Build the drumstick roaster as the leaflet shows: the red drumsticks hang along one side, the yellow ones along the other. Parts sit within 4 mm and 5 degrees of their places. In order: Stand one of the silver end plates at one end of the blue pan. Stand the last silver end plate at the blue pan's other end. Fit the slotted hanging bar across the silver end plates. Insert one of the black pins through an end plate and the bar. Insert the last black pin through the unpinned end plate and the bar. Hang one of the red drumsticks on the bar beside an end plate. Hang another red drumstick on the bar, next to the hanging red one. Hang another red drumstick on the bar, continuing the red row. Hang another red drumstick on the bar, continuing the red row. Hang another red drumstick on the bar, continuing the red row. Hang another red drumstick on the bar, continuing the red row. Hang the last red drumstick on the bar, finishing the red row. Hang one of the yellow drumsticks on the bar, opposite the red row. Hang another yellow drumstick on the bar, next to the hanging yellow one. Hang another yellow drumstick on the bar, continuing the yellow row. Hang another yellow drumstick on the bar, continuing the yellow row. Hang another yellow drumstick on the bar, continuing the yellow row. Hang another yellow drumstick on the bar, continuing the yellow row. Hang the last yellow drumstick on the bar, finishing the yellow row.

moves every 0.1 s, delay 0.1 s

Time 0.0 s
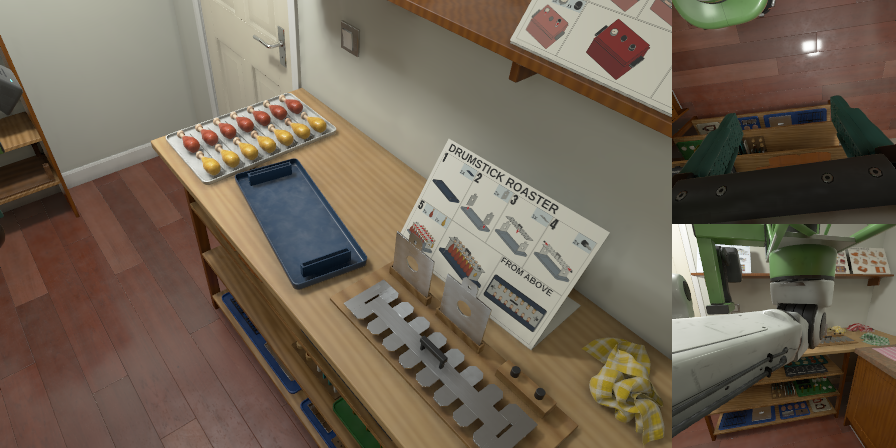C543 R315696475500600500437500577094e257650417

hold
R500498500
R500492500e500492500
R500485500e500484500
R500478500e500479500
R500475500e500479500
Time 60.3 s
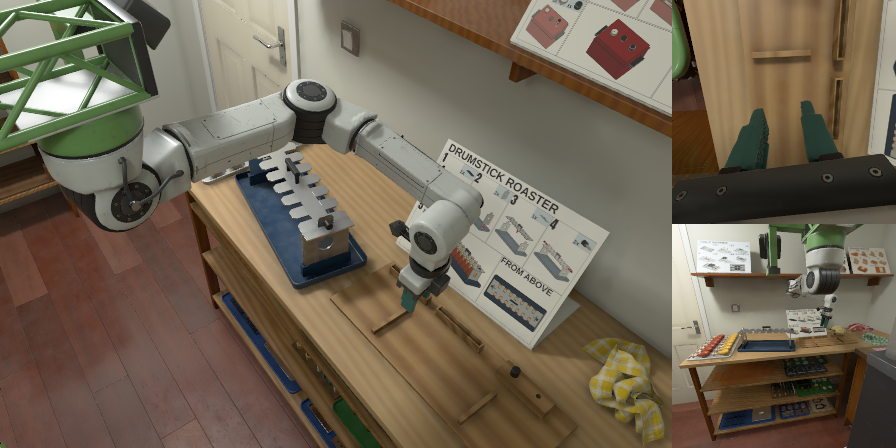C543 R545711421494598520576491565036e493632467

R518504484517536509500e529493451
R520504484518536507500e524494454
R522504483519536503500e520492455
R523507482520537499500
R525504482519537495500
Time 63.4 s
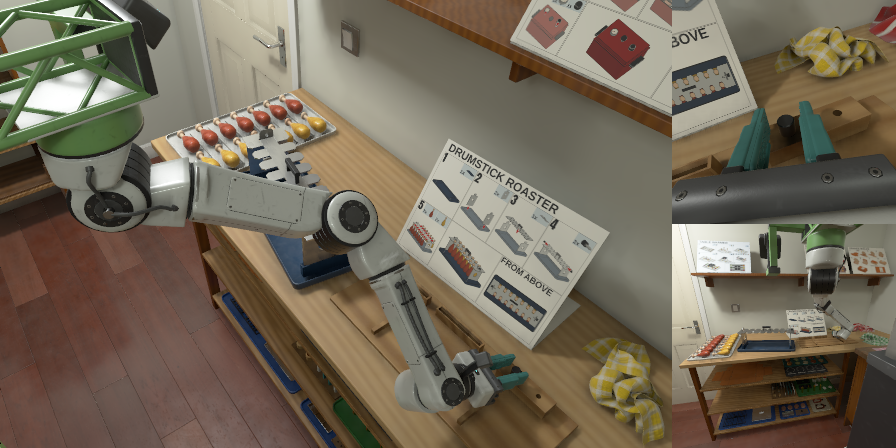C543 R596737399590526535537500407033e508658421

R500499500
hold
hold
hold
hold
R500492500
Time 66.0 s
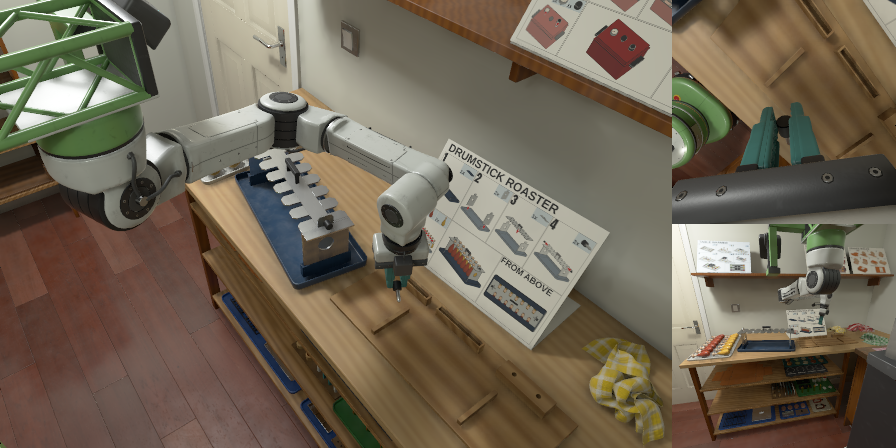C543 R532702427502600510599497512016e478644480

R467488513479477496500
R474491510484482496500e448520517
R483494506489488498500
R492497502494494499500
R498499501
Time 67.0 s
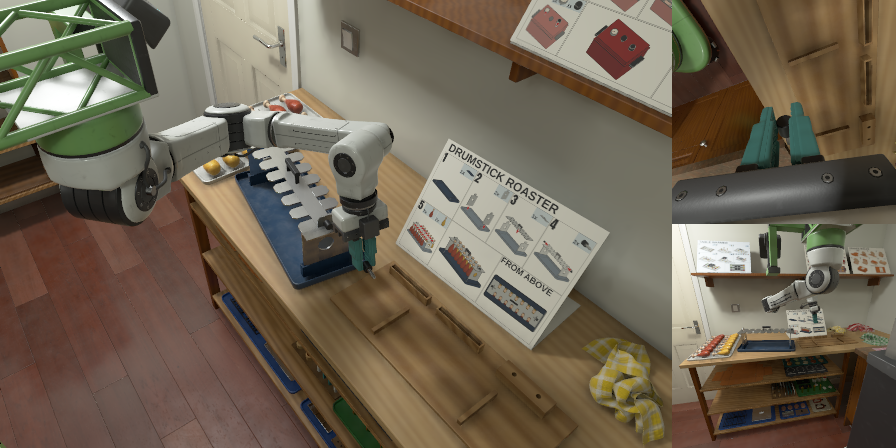C543 R518697433509598481590500544016e449657492

B504516500
B506522500
B508528500
B509534500
B510540500
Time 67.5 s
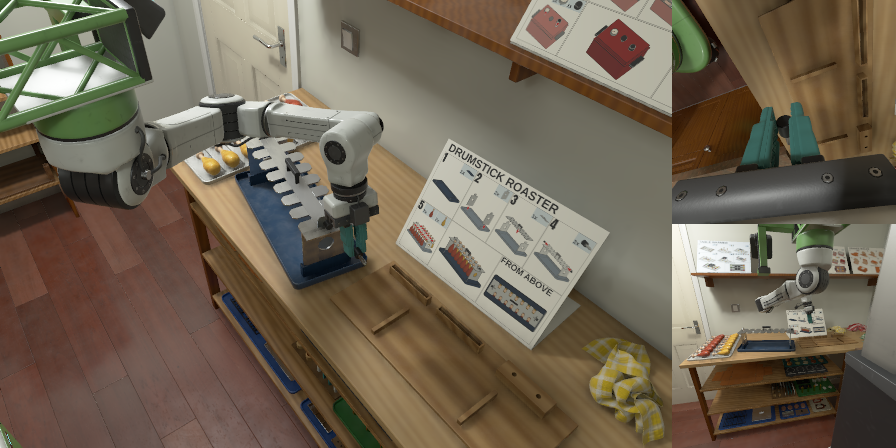C543 R513697444509598481590500544016e444657502

B512546500
B513551500
B514555500
B515558500
B516562500
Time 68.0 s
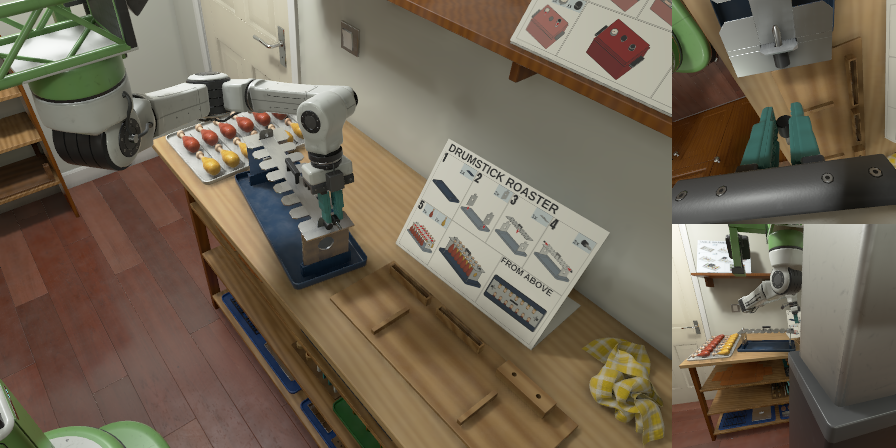C543 R500697473509598481590500544016e430657532

B517565500
B518567500
B518568500
B518569500
B518570500
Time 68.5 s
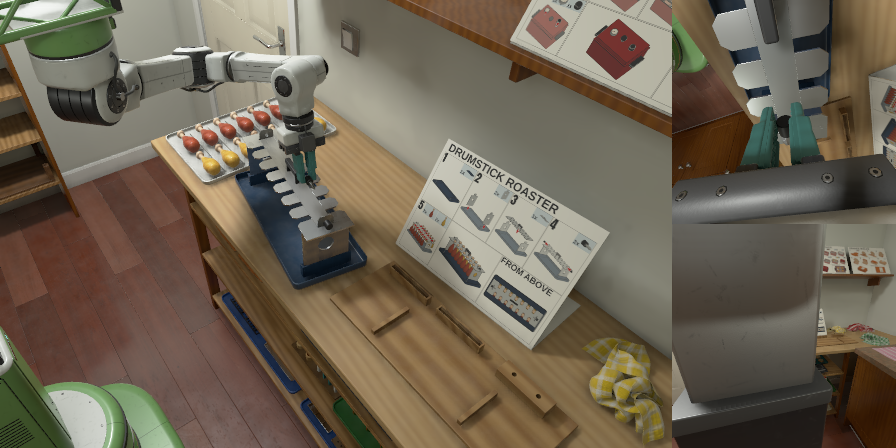C543 R484697507509598481590500544016e414657567

B518569500
B518568500
B517566500
B516564500
B516561500
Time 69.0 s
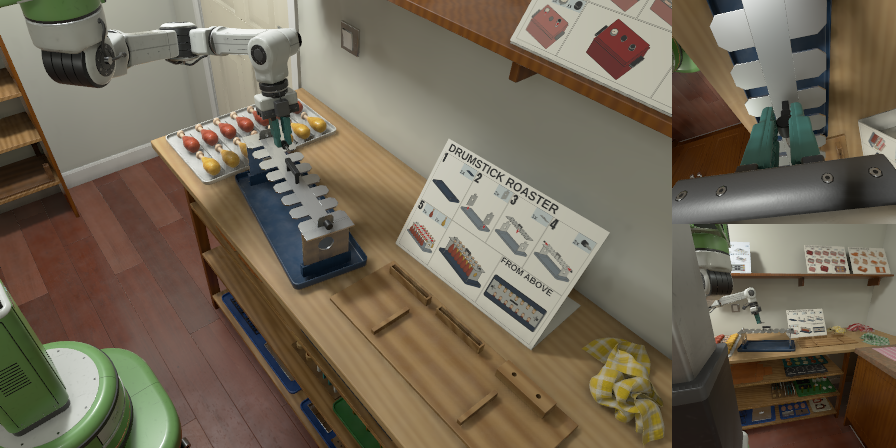C543 R468697542509598481590500544016e398657602

B515557500
B514553500
B513549500
B511544500
B510538500
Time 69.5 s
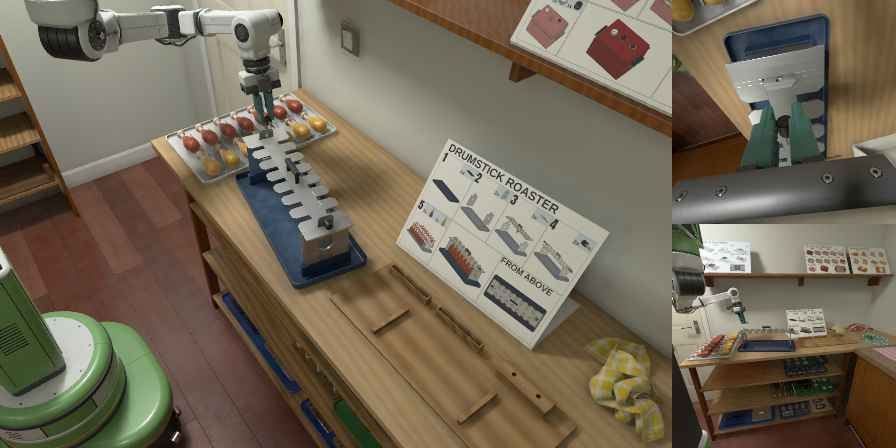C543 R456697569509598481590500544016e386657628

B508532500
B507526500
B505520501
B503514500
B502507500
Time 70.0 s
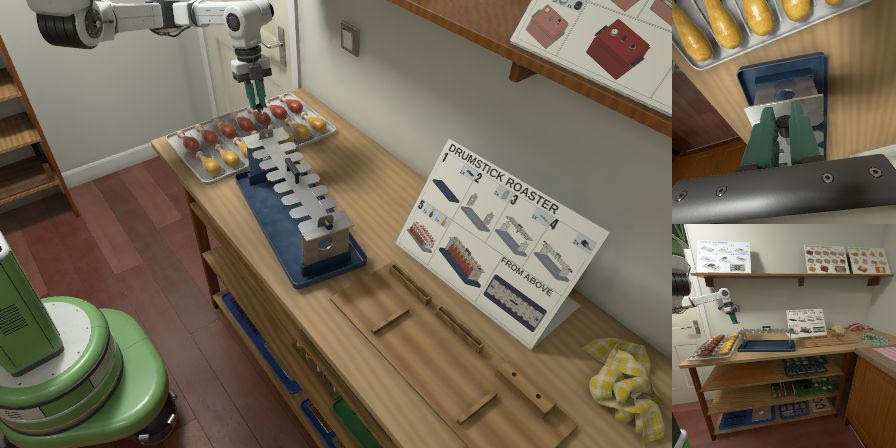C543 R450697581510598481590500544016e380657641

hold
hold
hold
hold
hold
R500506499
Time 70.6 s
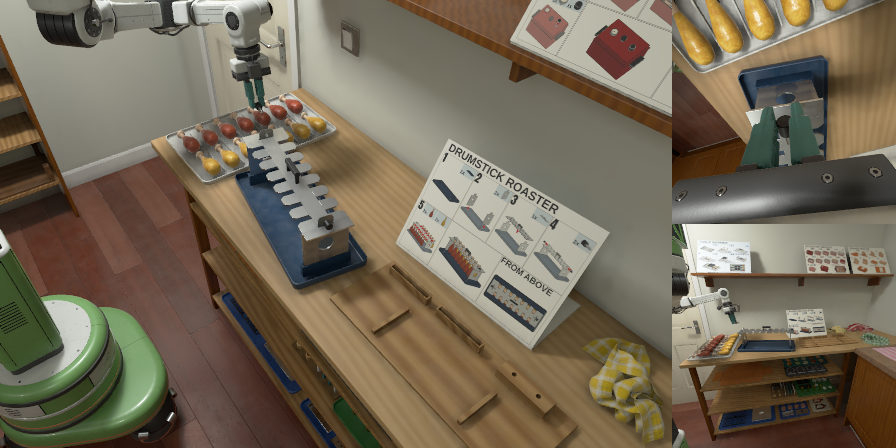C543 R450697582509598481590500544016e380657641

R499515498
R500524495
R501529493
R502526493
R501518495
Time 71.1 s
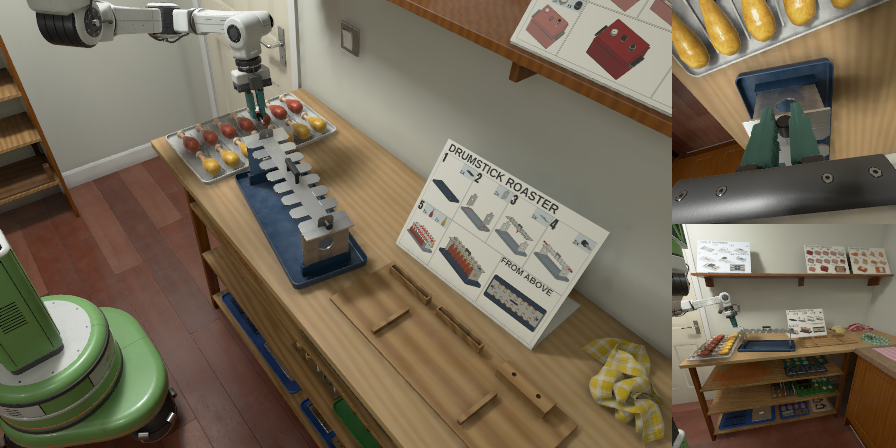C543 R450708579509598481590500544016e379664639

R500509497
hold
hold
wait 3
R500499501
hold
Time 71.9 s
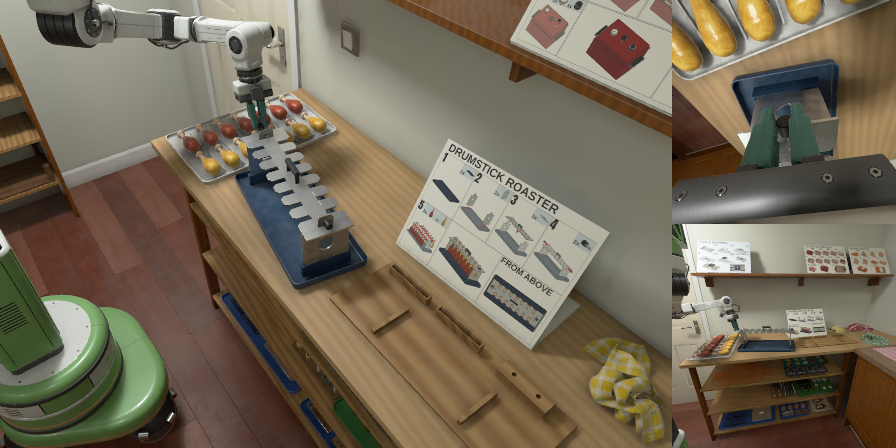C543 R450711579509598481590500544016e379665638

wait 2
R500500499
R501500497
R502500495501500500500
R503500494
R503500494
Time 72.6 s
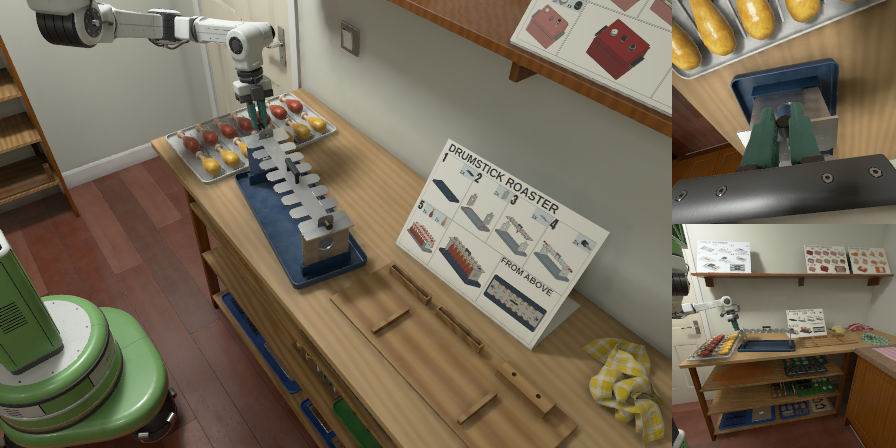C543 R451711577509598482590499544016e381665638

R502500495
R502500495
R502500494
R503500494
R503500495
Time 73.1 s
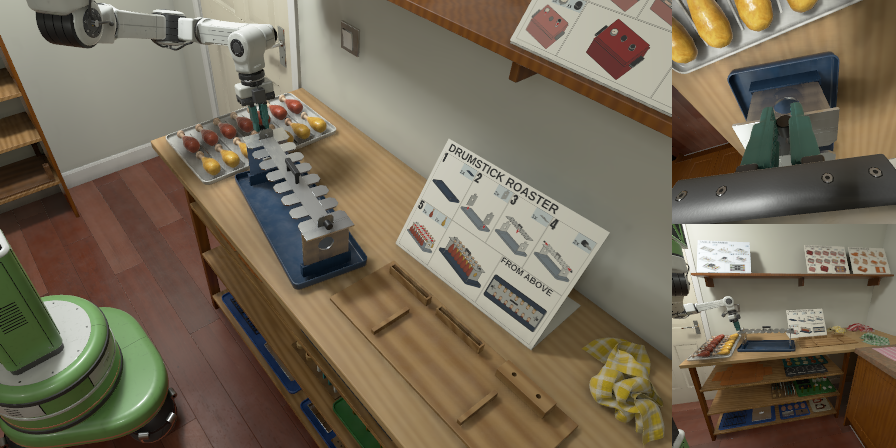C543 R452712574509598482590499544016e384665636

R502500495
R502500494
R502500494
R502500495e506497499
hold
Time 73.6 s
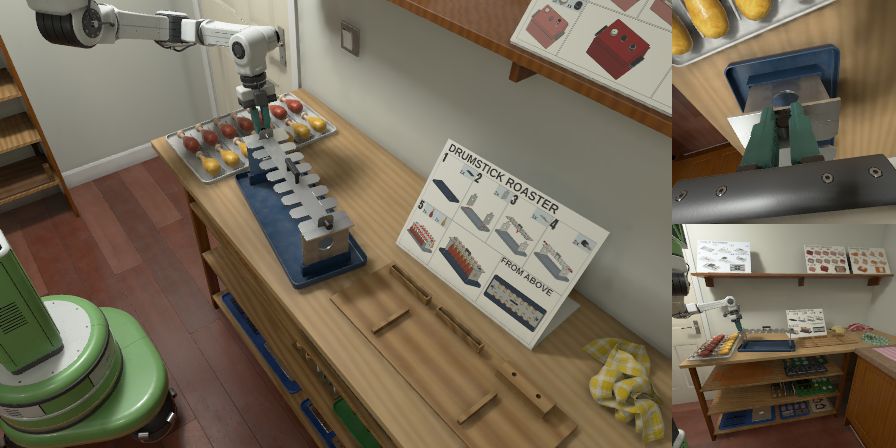C543 R454712572509598482590499544016e386665635

R501500499
hold
hold
hold
R500500500500500500512
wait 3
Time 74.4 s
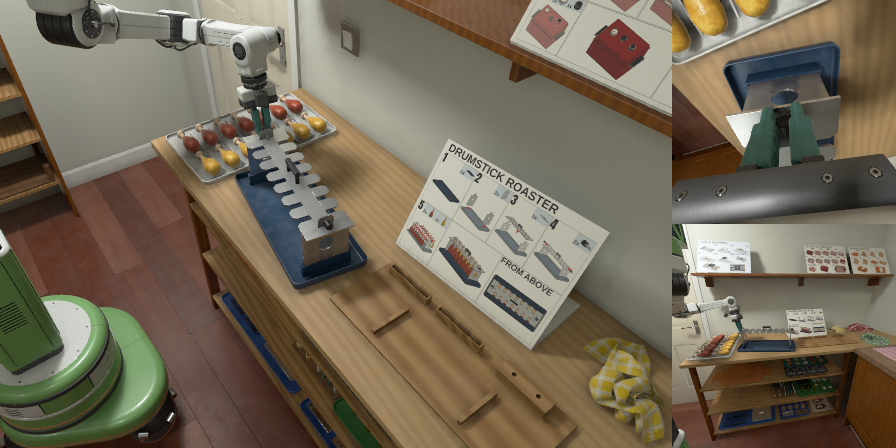C543 R454712571509598482590500544017e387665635

hold
hold
hold
hold
hold
R500491499499500499500
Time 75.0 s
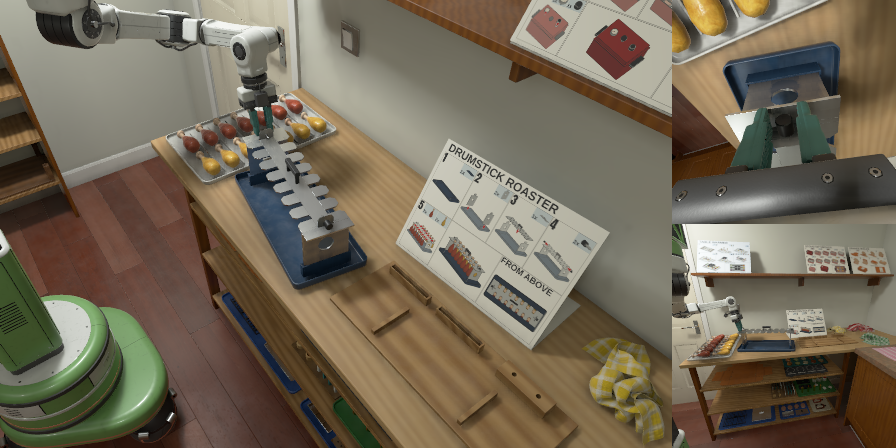C543 R454712571509598482590499544028e387665635

R500481499497500497500
R500470500494499493500
R497465502492499490500
R486472508494499492500
R475485516
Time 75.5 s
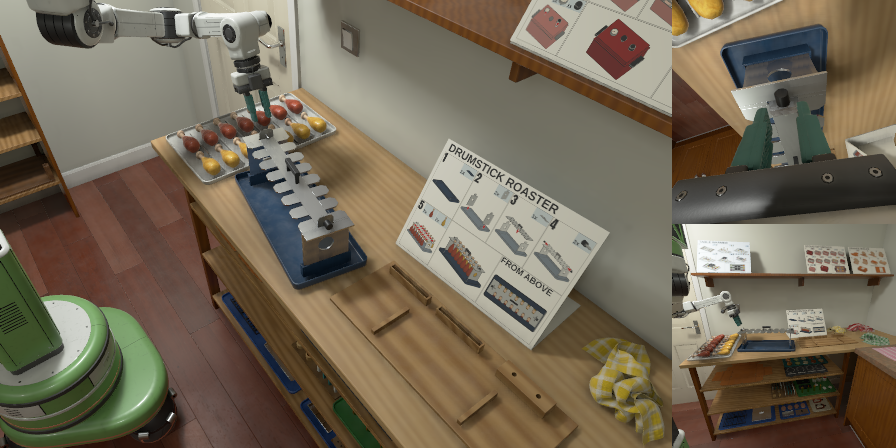C543 R453699572520594474589494545028e381664638

R464498524501498501500e457498511
R456508529504497504503e451497510
R453517531507496505500e451498506
R454523530508497507500e454499503
R455526529508497509500e457498502
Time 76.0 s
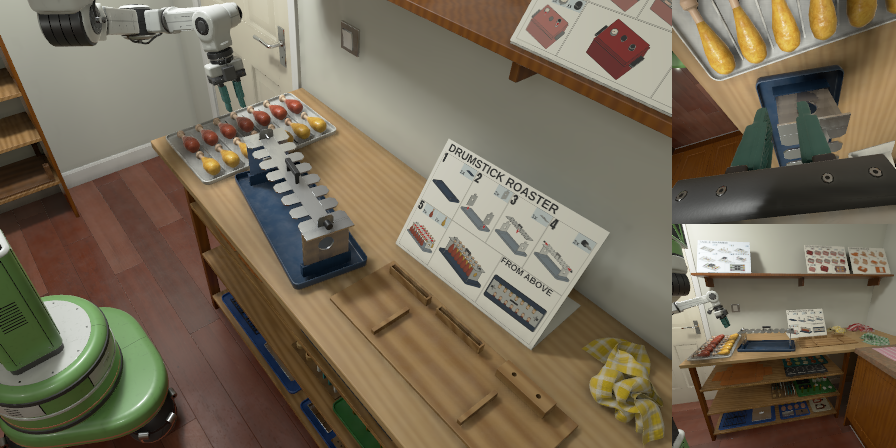C543 R432702586518596480587494549029e358664643

R456527529507497509500e459496500
R456528529507497508500
R456528529506497507500
R457527528505497505500
R457527528504498504500
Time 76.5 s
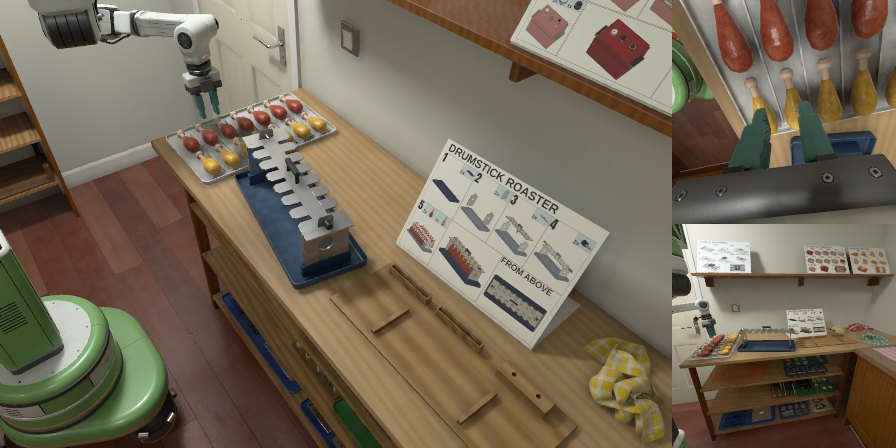C543 R409717601505600493584499554031e334663642

R458527528503498503500
R458527528503497502500
R459526526503497502500
R461524525503498502500
R470519520502498501500
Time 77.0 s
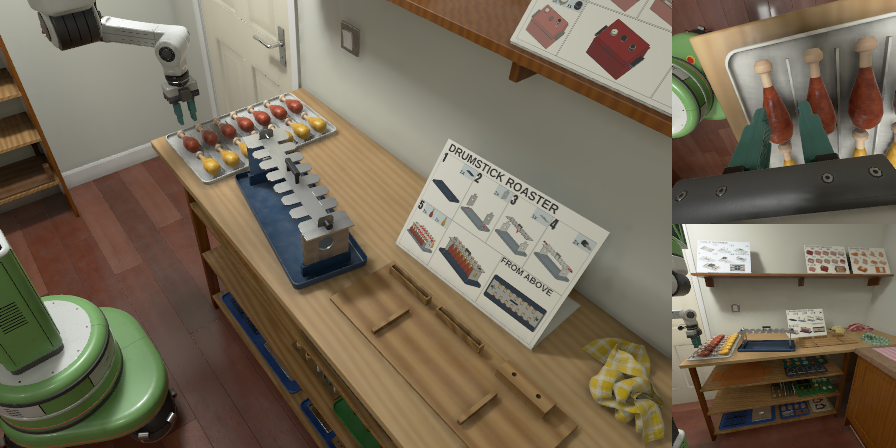C543 R387731616501600499582500557031e308660632

R480512512501498501500
R491505506
R497501502
hold
hold
